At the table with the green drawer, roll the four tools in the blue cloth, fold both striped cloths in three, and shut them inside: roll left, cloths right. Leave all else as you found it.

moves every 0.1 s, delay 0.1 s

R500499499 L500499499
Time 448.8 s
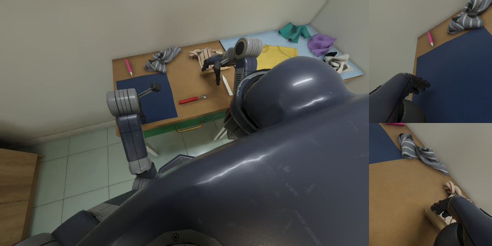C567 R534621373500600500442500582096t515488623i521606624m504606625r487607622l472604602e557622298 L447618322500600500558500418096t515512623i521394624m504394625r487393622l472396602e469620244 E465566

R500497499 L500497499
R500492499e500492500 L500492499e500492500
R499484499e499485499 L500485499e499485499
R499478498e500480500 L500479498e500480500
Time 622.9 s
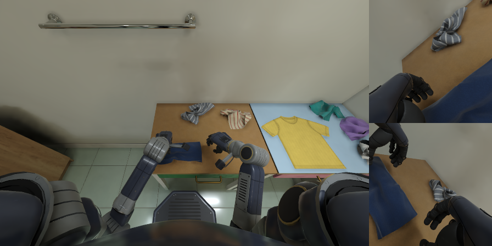C555 R537647311493599511456487589024t515527624i524567625m506566625r490540566l479539559e540630216 L482653316500600500500500400060t515491624i521416626m504416625r487415621l473414609e442635231 E500554

R482502496496515498500 L483496493
R482502495496515498500 L483496492e488497491
R482501495497514499500 L483495492
R482501496497514499500e502499497 L483495492
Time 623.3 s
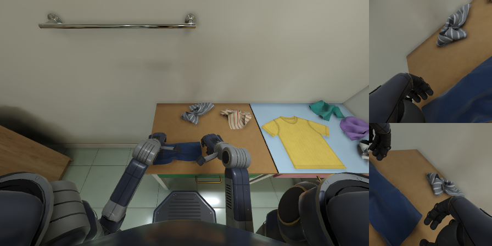C555 R529648309497600506477494597024t515527624i524567625m506566625r490540566l479539559e537628210 L474651313500600500500500400060t515491624i521416626m504416625r487415621l473414609e438634227 E500554

R484502496496514499500 L484496493
R486502496496513499500 L486497493
R490501497498510499500 L490497495
R494500498499506499500 L493498497
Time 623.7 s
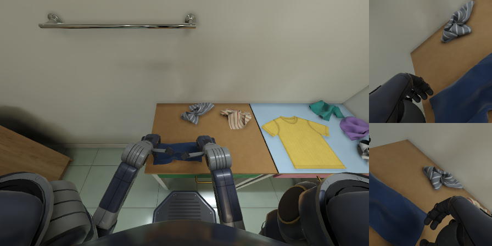C555 R522649307499600501496499600024t515527624i524567625m506566625r490540566l479539559e537628210 L467649310500600500500500400060t515491624i521416626m504416625r487415621l473414609e434632222 E500554

R497500498 L497499498
hold
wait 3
L501499499
R501500499
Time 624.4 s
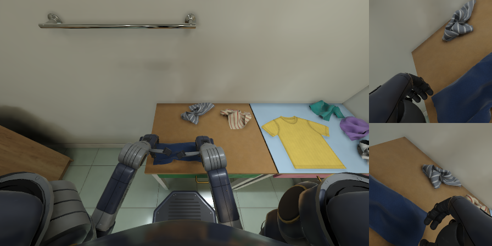C555 R521649307500600500500500600024t515527624i524567625m506566625r490540566l479539559e537628211 L466649310500600500500500400060t515491624i521416626m504416625r487415621l473414609e433631221 E500554

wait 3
Lt500502500i501497500m501499500r500502500
Lt500509501i501490501m501493501r500515496l500507501
Lt500516500i502484500m502485501r501534481l503528495
Lt500518498i502486499m502482500r502541457l507547473
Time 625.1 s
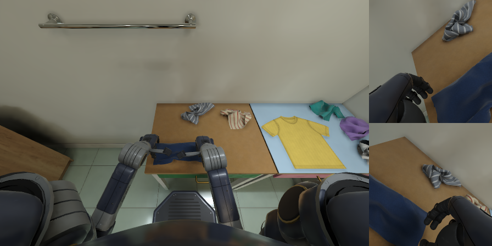C555 R521649307500600500500500600024t515527624i524567625m506566625r490540566l479539559e537628211 L466649310500600500500500400072t515497625i522408626m504411626r487425619l473418610e433631221 E500554

Li502490498m502485499r502526454l505537454
Li501494499m501492499r501510470
Lr501501490l500500478
Lr500500498l500499495
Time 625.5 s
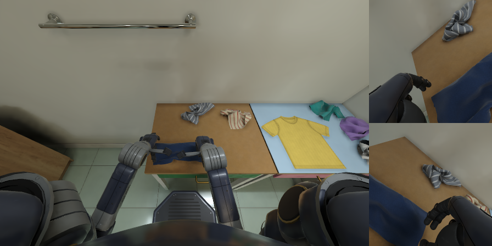C555 R521649307500600500500500600024t515527624i524567625m506566625r490540566l479539559e537628211 L466649310500600500500500400096t515512623i524394624m507394626r490460570l479462565e433631221 E500554

Lr500500498l501500498
Lr500500498l500500498
Lr500500498
Lr500500498
Lr500500498
hold
Rt500501500i500499500m500499500 Lt500496501i500501500m500502500
Rt500503500 L501500499t500485502i500510501m500510500
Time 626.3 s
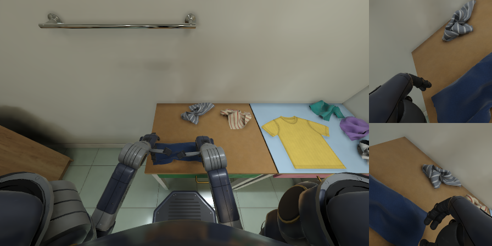C555 R521649307500600500500500600024t515527624i524567625m506566625r490540566l479539559e537628211 L466649310500600500500500400096t515512623i524396625m507394625r490460566l478461560e433631221 E500554

R500501499t500500501 L501501498t500483501i500511500m500512500
R500502499t500502500i500499500m500499500 L500502498t500486500m500512500
R501503499t500499500m500500501 L500503497t500489500i500508499m500512500
R501504498m500501500 L500503496500500499500t500485500i500511500m500512500
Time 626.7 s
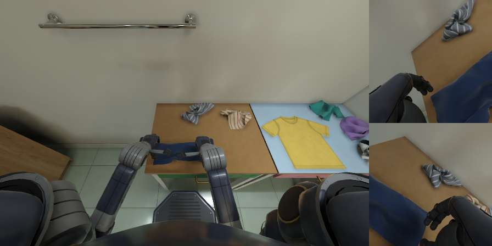C555 R521649307500600500500500600022t515528625i524565625m506565625r490540566l479539559e537628210 L466649309500600500500500400073t515495624i523408626m506406625r490460566l478461560e433631221 E500554

R500504498t500499500m500501500 L500504496t500484500i500512500m500512500
R500504498500500501500 L500504496t500488500i500512500m500512500
R501504498e505500498 L501504497t500491500i500512500m500512500
R501504498m500499500e508502499 L501504497t500493500i500512500m500513500
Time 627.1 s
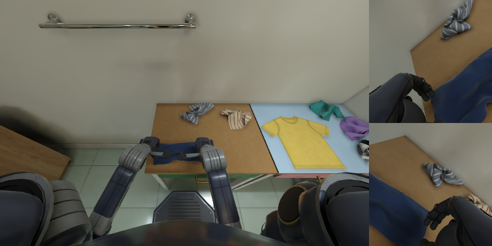C555 R521651306499600500500500600022t515528624i524565625m506566625r490540566l479539559e537627209 L466651308501600500500500400039t515478624i523423626m506423626r490460566l478461560e430630218 E500554

R501504498e507501499 L500504496t500498500i500505500m500506500
R501504498e504500498 L500504496t500497500i500505500m500505500
R500504499 L500504496500500499500t500497499i500503499m500502499r500500499l501500499
R500504498 L500504496t500500499i500501500m500502500
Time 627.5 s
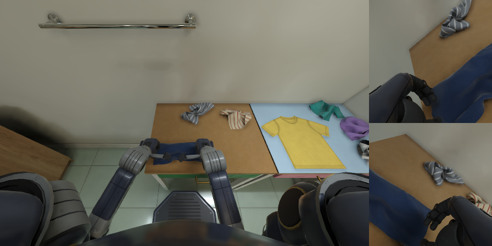C555 R521653306499600500500500600022t515528624i524565625m506565625r490540566l479539559e539627208 L466653306501600500500500400025t515473625i523433626m506433626r490460566l478461560e428629217 E500554

R500504498500500501500 L500504497t500498500i500501500m500502500
R501504498 L500504497t500494499i500503500m500503499r500499498l500499498
R501504499 L500504496t500502501i500501500m500501500r500500499l500500499
R500505498 L500504496t500502500m500499500r500500501l500500501
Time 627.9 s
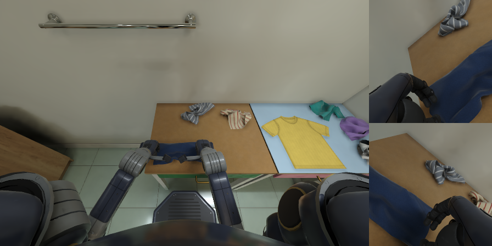C555 R522655306498600500500500600022t515528624i524565625m506565625r490540566l479539559e539626207 L466655305502600500500500400018t515468624i523436625m506436625r490460564l479461558e427628215 E500554

R500505498 L501504496
R501504498 L501504496500500499500
R501504499500500501500 L500504496
R500504499 L500504497
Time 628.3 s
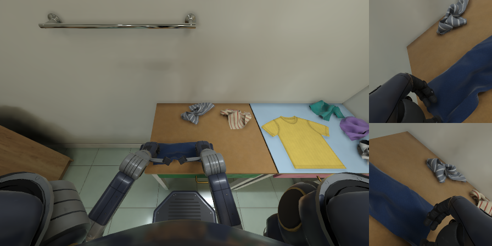C555 R522658305498600500500500600022t515528624i524565625m506565625r490540566l479539559e539625205 L466657304502600500500500400022t515472624i524435625m506434625r490460566l479461559e425626213 E500554

R501504498 L500504497
R501504498 L500504496
R500504498 L500504496
R500504498 L500504497
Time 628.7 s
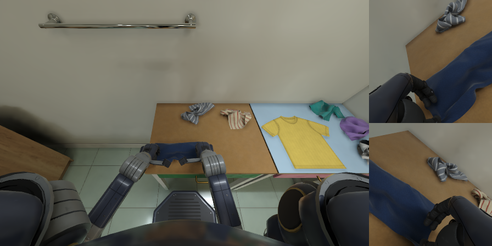C555 R522659305497600500500500600022t515528624i524565625m506565625r490540566l479539559e538625204 L466659302503600500500500400022t515472624i524435625m506434625r490460566l479461560e423625211 E500554

R501504499 L501504497500500499500
R501504499500500501500 L501504496
R501504499 L500504496
R501503499 L500503497
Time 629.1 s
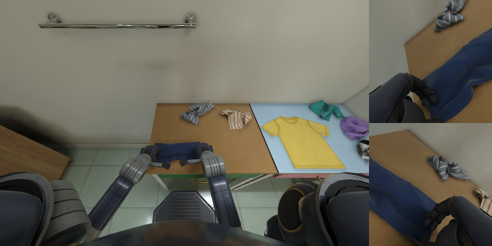C555 R522661304497600500500500600022t515528624i524565625m506565625r490540566l479539559e538624203 L466661301504600499500499400022t515472624i524435625m506434625r490460566l479461560e422624210 E500554

hold
R500500499 L500501499
R500500499
hold
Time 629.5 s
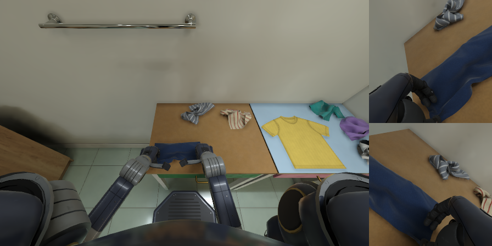C555 R522662304497600500500500600022t515528624i524565625m506565625r490540566l479539559e538624202 L466662301503600499500499400022t515472624i524435625m506434625r490460566l479461560e421623209 E500554

hold
hold
R501501500 L501501500
R501503500 L501502500
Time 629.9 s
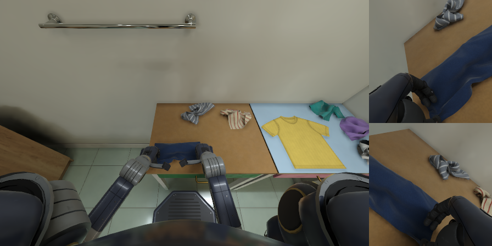C555 R522662304497600500500500600022t515528624i524565625m506565625r490540566l479539559e538624202 L466662301504600499500499400022t515472624i524435625m506434625r490460566l479461560e421623209 E500554

R500504499 L501504499e495498500
R500505499 L500505499
R500505499 L500505500
R500505499 L500505500
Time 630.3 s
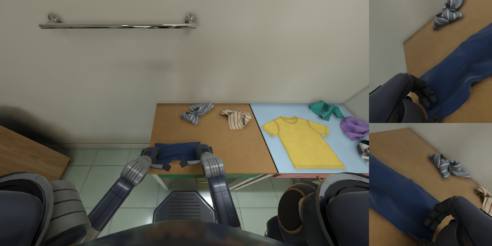C555 R522665304497600500500500600022t515528624i524565625m506565625r490540566l479539559e538624202 L466664301504600499500499400022t515472624i524435625m506434625r490460566l479461560e420623210 E500554

R501504500 L501504499
R501504500 L501503499
hold
Rm500501500
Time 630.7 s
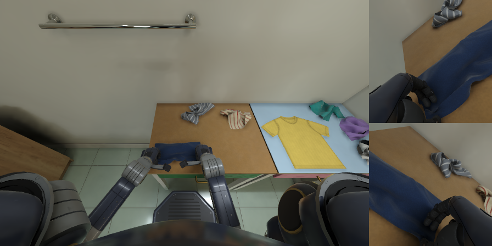C554 R522666304497600500500500600022t515528624i524565625m506565625r490540566l479539559e538624202 L466666301504600500500500400022t515472624i524435625m506435625r490460566l479461560e420622209 E500554

hold
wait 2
Rt500505500i500496500m500496500 Lt500496500i500505500m500504500
L500500500
Ri500495500m500496500 Li500505500m500504500
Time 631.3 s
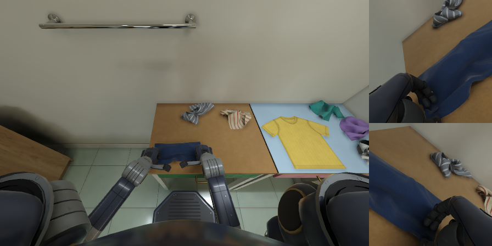C554 R522666304497600500500500600020t515529624i524564625m506564625r490540566l479539559e538623202 L466666301504600500500500400021t515471624i524436625m506435625r490460566l479461560e420622209 E500554

Rt500504500i500495500m500496500 Lt500497500i500505500m500504500
Rt500504500i500495500m500496500 Li500505500m500504500
Rt500504500i500495500m500496500 Lt500497500i500505500m500504500
Rt500504500i500495500m500496500 Lt500497501i500506500m500504501
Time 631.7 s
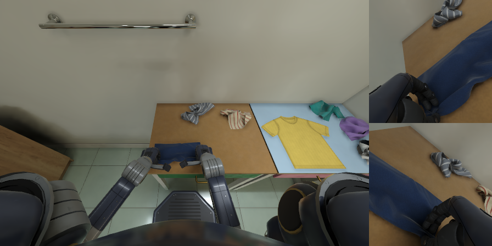C554 R522666304497600500500500600009t515534624i524558625m506559625r490540566l479539559e538623202 L466666301504600500500500400010t515467624i524442626m506441625r490460566l479461560e420623209 E500554

Rt500504500i500495500m500496500 Lt500497501i500506500m500504501
Rt500505500i500494500m500496501 Lt500496500i500506499m500505500
Rt500505500i500494499m500496500 Lt500494500i500506499m500506500
Rt500505500i500495499m500495500 Lt500493500m500506500
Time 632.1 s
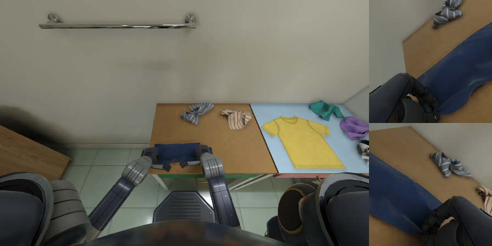C554 R522666304497600500500500600000t515539625i524552626m506554625r490540566l479539559e538623202 L466666301504600500500500400001t515464625i524449626m506446626r490460566l479461560e420623209 E500554

Rt500507500i499496499m500495500 L500501500m500506500
Rt500503499m500494500 Lt500491499
Rt501508497i498496498m500497498 L500502499500500500500t501491497i499502499m499503498
Rt501515495i498493497m499493496r500500498l500500498 Lt501486495i498504498m499506496r500500497l500500498
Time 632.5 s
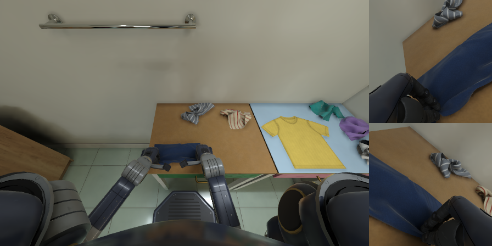C554 R522666304497600500500500600000t515539626i525550626m507551627r490540566l479539559e538624202 L466666301503600500500500400000t515463626i524452625m507450627r490460566l479461560e420623210 E500554

Rt501517496m499493497r500500497l501500497 Lt501485495i498505498l501500497
Rr500500497 L500502500r500500497
R500502500r500500497l501501497 Lr500500497l501499497
R500502501t501516495r500500497 L500501501r500500497
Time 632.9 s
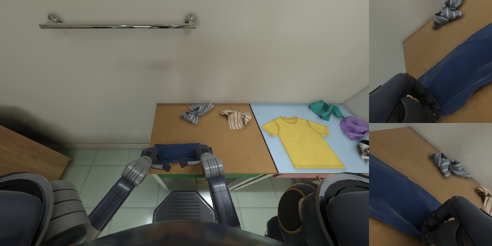C554 R522666304497600500500500600000t515539626i525549625m507551627r490540563l479539557e538624202 L466666301504600500500500400000t515462626i524452625m507450626r490460563l479461557e420623210 E500554

R500502502r500500497l500500498 L500501502r500500497l500500498
Rr500500497l500500498 Lr500500497l500500498
R500502501l500500498 L501502501l500500498
R500502502r500501498l500501498 L501502502r500499498l500499498
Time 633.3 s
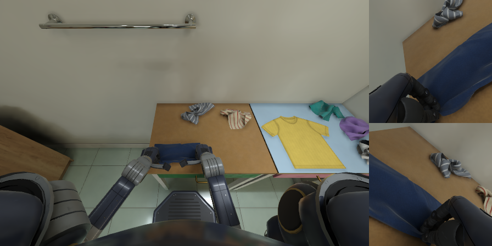C554 R522666305497600500500500600000t515539626i525549625m507551627r490540560l479540554e538624203 L466666301504600500500500400000t515461626i524452625m507450626r490460560l479460554e421623210 E500554

Rl500501498 Lr500499498l500499498
R501502502r499501498 L500501502
Rr499501499l500501499 Lr500499499l500499499
R500502501
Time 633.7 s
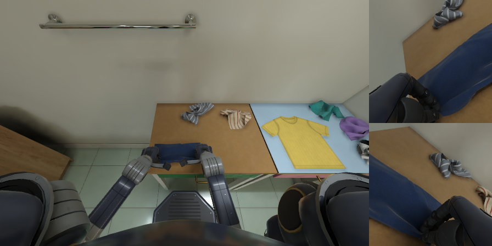C554 R522666306497600500500500600000t515539626i525549625m507551627r490541557l479541552e539624204 L466666302504600500500500400000t515461626i524452625m507450626r490459557l478459552e421623211 E500554

Rr500502499 Lr499498499
hold
hold
R500500501 L500500501
R500498501 L500498501
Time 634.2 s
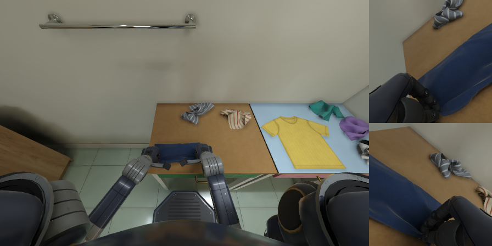C554 R522666306497600500500500600000t515539626i525549625m507551627r490543556l478542551e539625204 L466666302504600500500500400000t515461626i524452625m507450626r490457556l478458551e421623211 E500554

R500495501 L501494502m499507497
R501492501 L501491502
R501491501 L501491501
R500491501 L500491501
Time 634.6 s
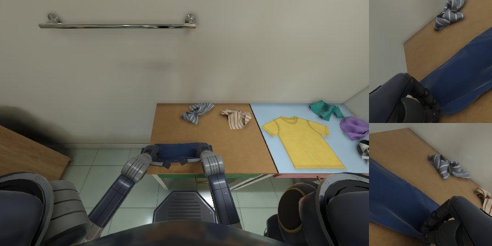C555 R522664306497600500500500600000t515539626i525549625m507551627r490543556l478542551e539625204 L466664303504600500500500400000t515461626i524452625m507450626r490457556l478458551e422624211 E500554

R500490503 L500489503
R501488504 L500488505
R501487504 L501487506
R500487505 L501487506
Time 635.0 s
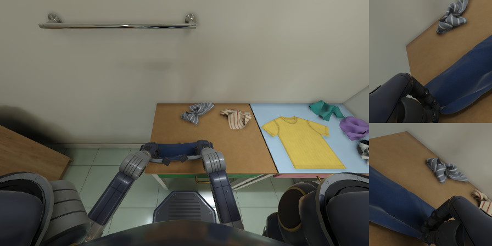C555 R522658308497600500500500600000t515539626i525549625m507551627r490543556l478542551e540627207 L466658305504600500500500400000t515461626i524452625m507450626r490457556l478458551e424626213 E500554

R500487505 L501486506
R501487505 L500487506
R501489504 L500490504
R500492502 L500492503
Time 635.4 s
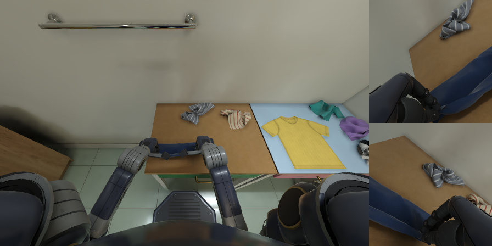C555 R522653310497600500500500600000t515539626i525549625m507551627r490543556l478542551e542630213 L466653307504600500500500400000t515461626i524452625m507450626r490457556l478458551e429629216 E500554

R500496500
hold
hold
hold
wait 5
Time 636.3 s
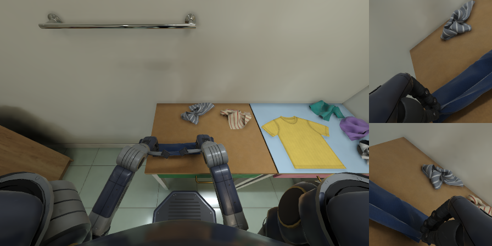C555 R522651310497600500500500600000t515539626i525549625m507551627r490543556l478542551e544631216 L466651308504600500500500400000t515461626i524452625m507450626r490457556l478458551e430630218 E500554

hold
hold
L501499499
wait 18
R500498502e499502504 L500498502
R500496505 L500496505
R500494509 L500495509
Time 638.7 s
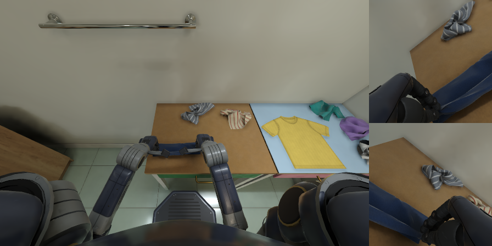C554 R522651311497600500500500600000t515539626i525549625m507551627r490543556l478542551e543631216 L466651309504600500500500400000t515461626i524452625m507450626r490457556l478458551e431630218 E500554

R500492512 L500493512
R501492513 L501492514
R501492513 L501492514
R500492513 L500491513
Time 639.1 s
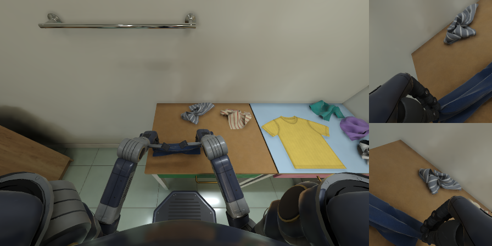C555 R522648317497600500500500600000t515539626i525549625m507551627r490543556l478542551e551635227 L466648315504600500500500400000t515461626i524452625m507450626r490457556l478458551e437633224 E500554

R500492513 L500492513
R501492513 L500493513
R500494513499500500500 L500493513
R500497514498500500500 L500496514499500500500
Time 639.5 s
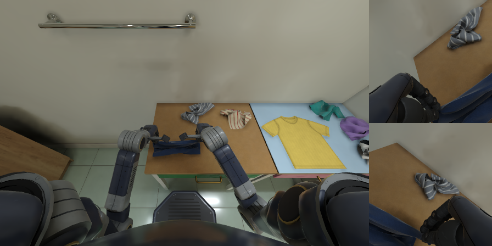C555 R522644323497600500500500600000t515539626i525549625m507551627r490543556l478542551e564635243 L466644321504600500500500400000t515461626i524452625m507450627r490457556l478458551e445635231 E500554

R500500515498500501500 L500499515498500500500
R500501516498500501500 L500501516498500500500
R500501516498500500500 L500501516498500500500
R500501515498500500500 L500501515497500500500
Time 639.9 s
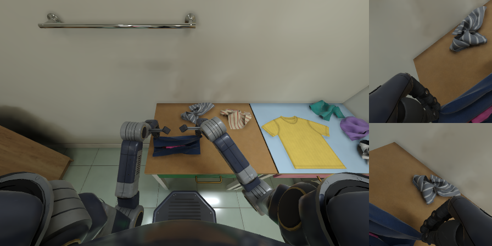C555 R522645330496600496500504600000t515539626i525549625m507551627r490543556l478542551e571632256 L466644328504600496500496400000t515461626i524452625m507450627r490457556l478458551e453636239 E500554

R500501515498500500500 L500502515497500500500
R500501515497500500500 L500502515498500500500
R500503514497500500500 L500502515498500500500
R499506513498500500500 L500505514498500500500e514495515
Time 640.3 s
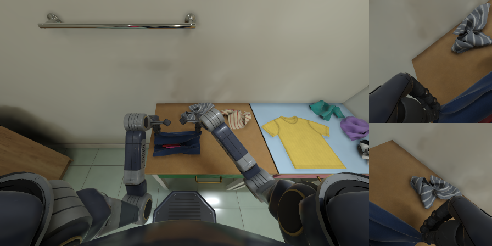C555 R522645337497600491500509600000t515539626i525549625m507551627r490543556l478542551e573629265 L466645335504600492500492400000t515461626i524452625m507450627r490457556l478458551e460635248 E500554

R500508512498500500500 L500507513498500500500
R500509512498500500500e503494511 L500509512498500500500
R500509512498500500500 L499510512498500500500
R500509511498500500500 L500510512497500500500
